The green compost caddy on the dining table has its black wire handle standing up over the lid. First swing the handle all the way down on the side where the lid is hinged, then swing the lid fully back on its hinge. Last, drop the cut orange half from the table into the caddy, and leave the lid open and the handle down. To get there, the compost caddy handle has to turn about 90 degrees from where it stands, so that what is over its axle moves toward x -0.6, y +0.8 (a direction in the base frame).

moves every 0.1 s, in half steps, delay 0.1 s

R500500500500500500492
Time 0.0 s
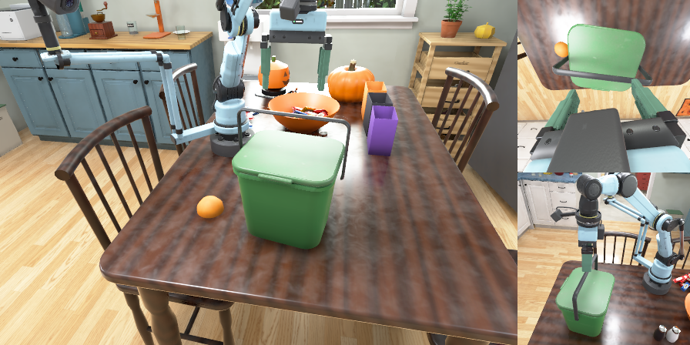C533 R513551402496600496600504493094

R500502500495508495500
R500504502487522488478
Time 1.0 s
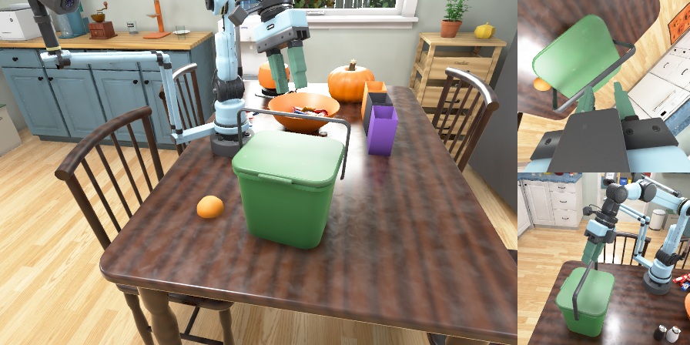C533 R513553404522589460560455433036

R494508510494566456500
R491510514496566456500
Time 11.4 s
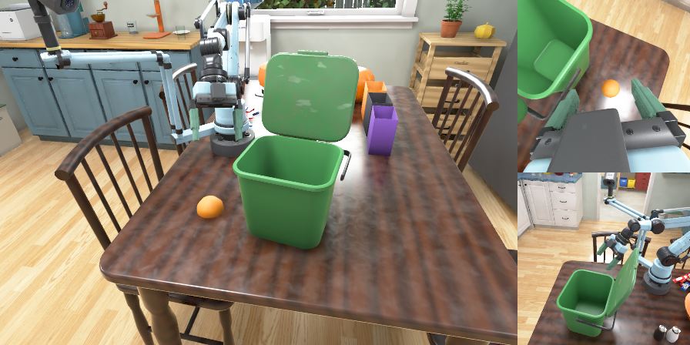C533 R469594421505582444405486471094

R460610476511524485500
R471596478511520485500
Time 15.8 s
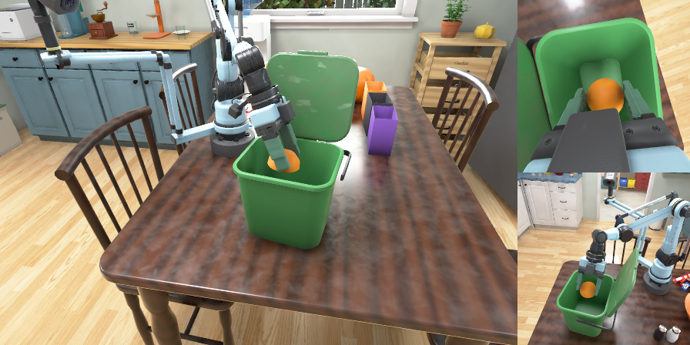C533 R514596401538591482466496406066

R506530501
hold
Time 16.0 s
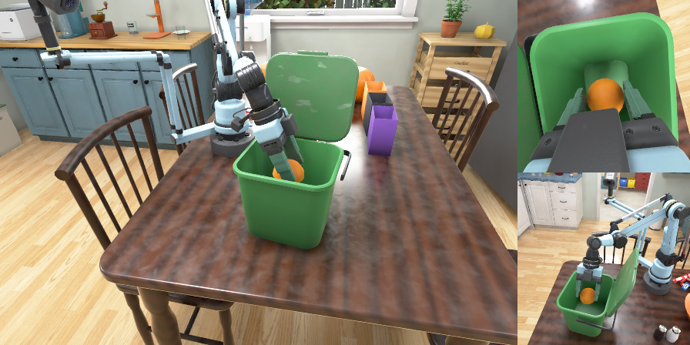C533 R515600401540591487469500405066

hold
hold
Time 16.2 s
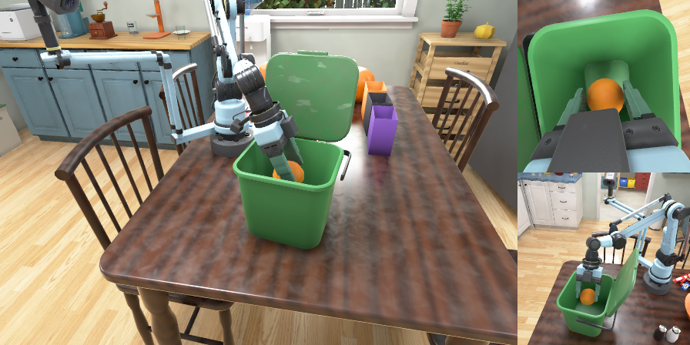C533 R515600401540591487469500405066

R500500500500500500520
hold
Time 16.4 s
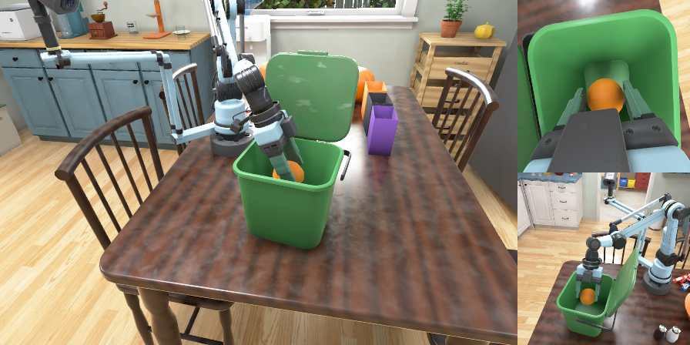C533 R515600401540591487469500405066

hold
hold
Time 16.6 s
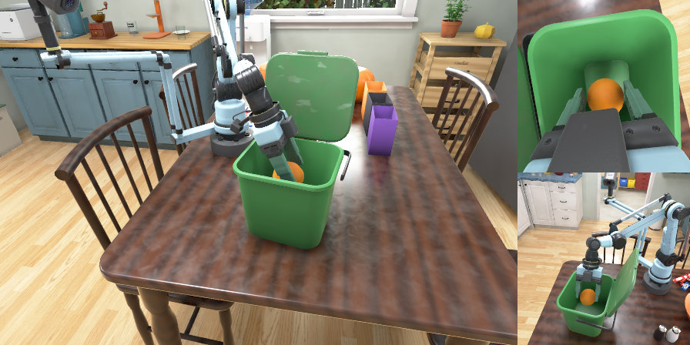C533 R515600401540591487469500405083

hold
hold
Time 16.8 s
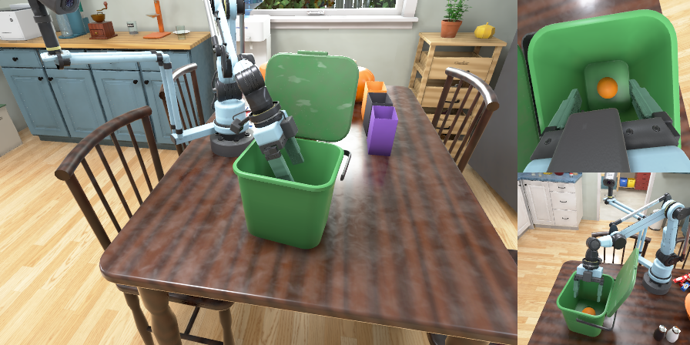C533 R515600401540591487469500405086

R500494500
R494462501
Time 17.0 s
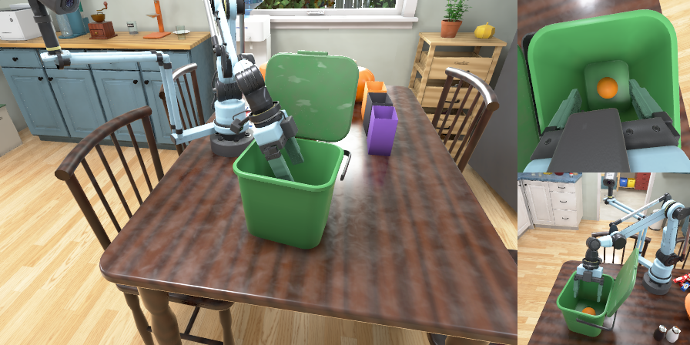C533 R515600401540591487469500405086

R489424505
R483388506
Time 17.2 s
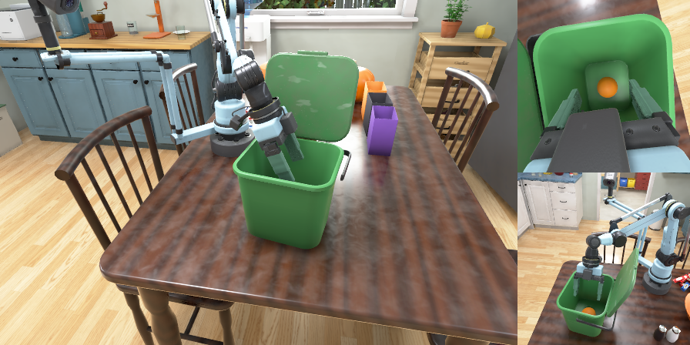C533 R514593401540591487469500405086

R481374506
R481382506
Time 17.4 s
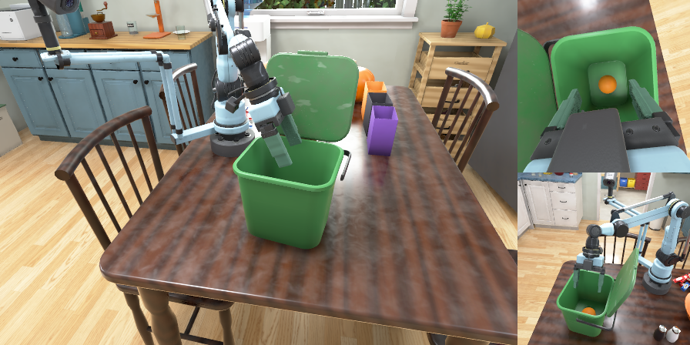C533 R512581402540591487469500405086

R485404505
R491442504
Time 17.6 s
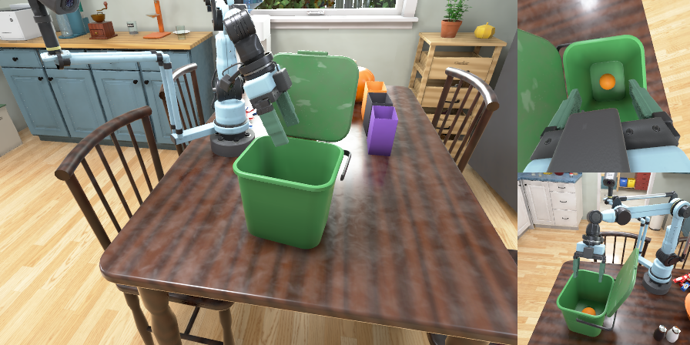C533 R511571402540591487469500405086

R496476501
R500496500
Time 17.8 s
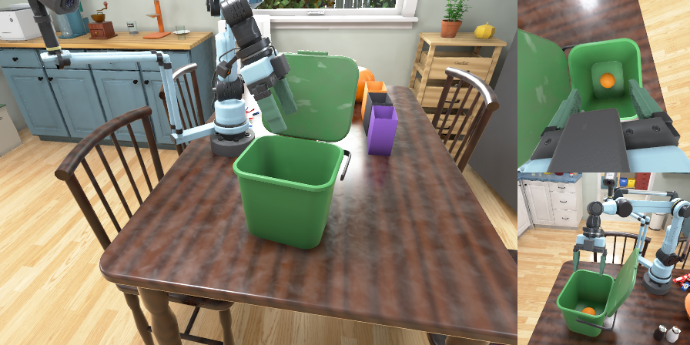C533 R510568403540591487469500405086

hold
hold
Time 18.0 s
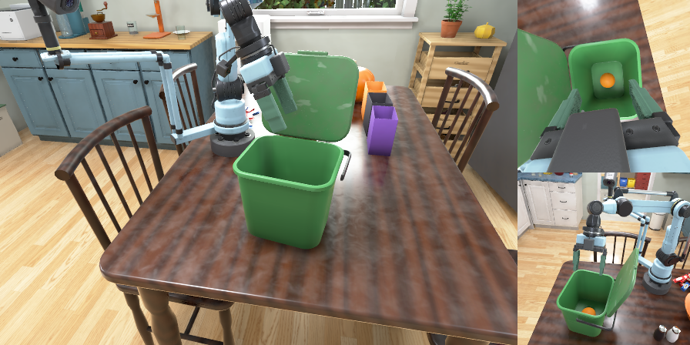C533 R510568403540591487469500405086

hold
hold
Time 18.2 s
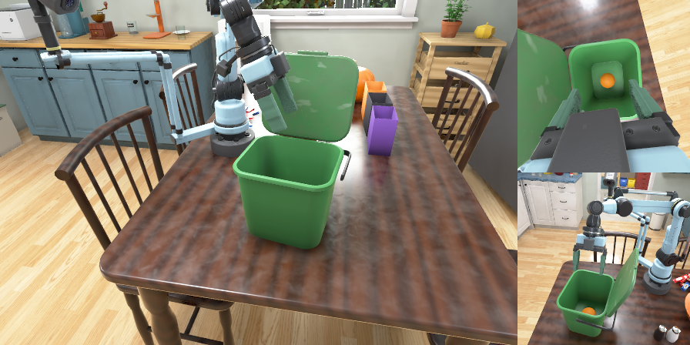C533 R510568403540591487469500405086

hold
hold
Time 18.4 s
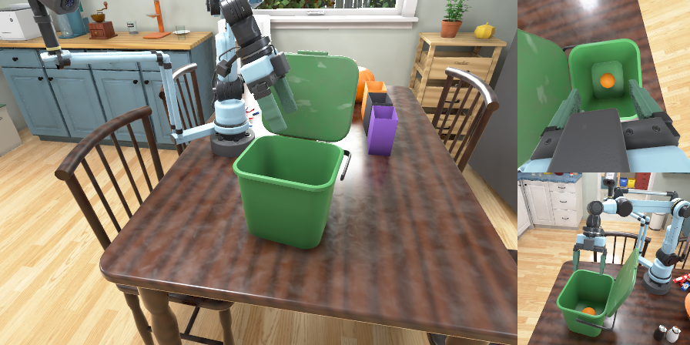C533 R510568402540591487469500405086

hold
hold
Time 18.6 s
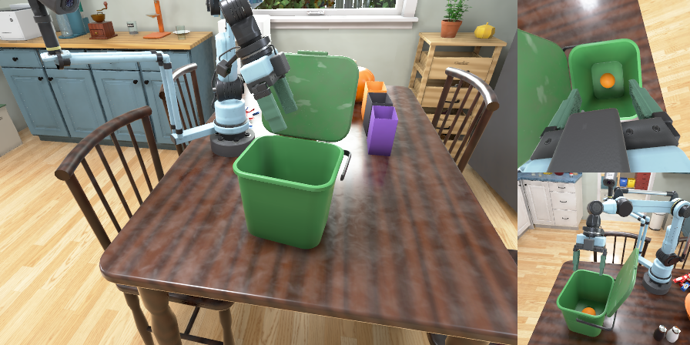C533 R510568402540591487469500405086

hold
hold
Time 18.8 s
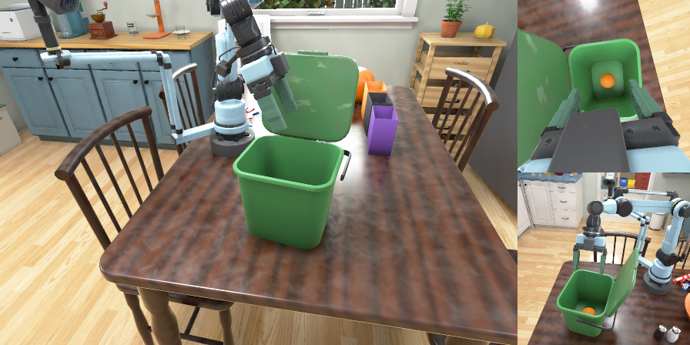C533 R510568402540591487469500405086

hold
hold
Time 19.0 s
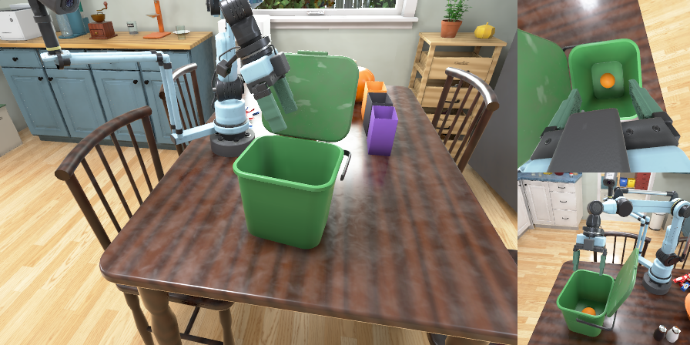C533 R510568402540591487469500405086

hold
hold
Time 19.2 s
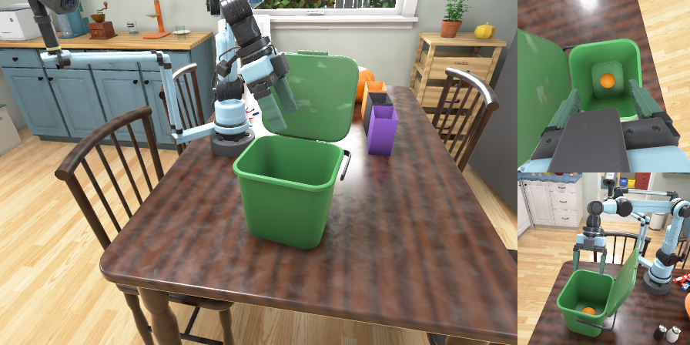C533 R510568402540591487469500405086

done
